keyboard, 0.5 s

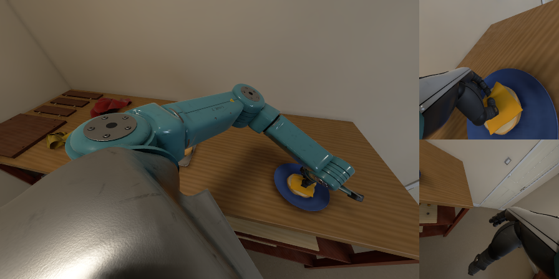R 506 279 -229, 0 100 0, 86 0 52, 96, tips 15 -12 123, 21 106 124, 4 106 125. L 366 507 271, 0 100 -1, -47 -1 -89, 0, tips 18 -33 106, 20 -50 108, 6 -45 63. Base. Head 59 46. Camera 540, 0 72 70, 100 0 0

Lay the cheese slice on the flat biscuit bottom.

L> d7 r1 w14 z26 thumb -2 15 2 index -4 -31 3 middle 0 1 9
